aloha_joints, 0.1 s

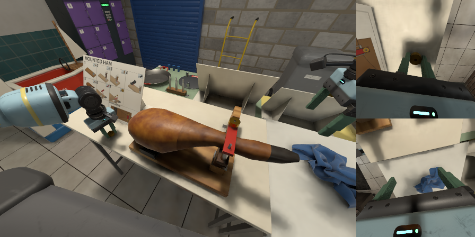R joints 116 48 -66 90 -89 115 -37, 531 -314 235, 0 0 -100, 98 -18 0, 110. L joints 115 72 -103 103 87 -78 -80, 462 428 16, 0 0 -100, -93 37 0, 28. Torso joints 418. Base. Head 14 45. Camera 187 20 478, 69 17 -70, 25 -97 0
[2.010, 1.258, -1.791, 1.806, 1.511, -1.353, -1.391, 0.26, 2.031, 0.833, -1.156, 1.566, -1.561, 2.000, -0.652, 1.00, 0.418, 0.000, 0.000, 0.000, 0.248, 0.779]

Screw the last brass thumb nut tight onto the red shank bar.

[2.032, 1.268, -1.774, 1.833, 1.518, -1.392, -1.363, 0.19, 2.031, 0.834, -1.156, 1.567, -1.560, 2.000, -0.652, 1.00, 0.418, 0.000, 0.000, 0.000, 0.249, 0.779]
